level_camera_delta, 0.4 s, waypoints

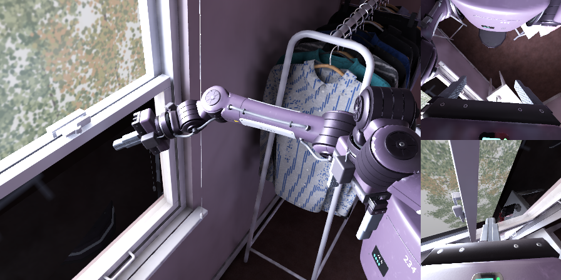R -228 628 728, -91 41 -5, 40 91 2, 0. L 254 516 436, 0 100 0, 17 0 -98, 110. Camera 2074, 1 64 77, 100 -1 0

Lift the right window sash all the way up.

R500554500 L500554500500500500500
